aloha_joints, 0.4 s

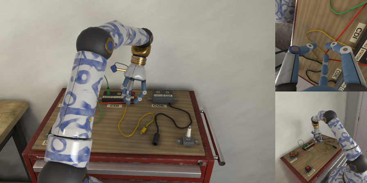R joints 10 39 -13 72 11 95 -10, 495 -120 92, -37 20 -91, 89 -20 -41, 34, tips 0 -22 146, 18 11 147, -16 27 146. Torso joints 579. Base. Camera -283 -185 620, 85 4 -53, 4 -100 0
[0.181, 0.683, -0.226, 1.257, 0.187, 1.651, -0.168, 0.24, 0.000, -0.022, 0.146, 0.018, 0.011, 0.147, -0.016, 0.027, 0.146, 0.579, 0.000, 0.000, 0.000]

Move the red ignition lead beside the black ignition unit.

[0.141, 0.734, -0.217, 1.182, 0.207, 1.667, -0.084, 0.33, 0.000, -0.022, 0.146, 0.019, 0.011, 0.147, -0.054, -0.005, 0.146, 0.579, 0.000, 0.000, 0.000]
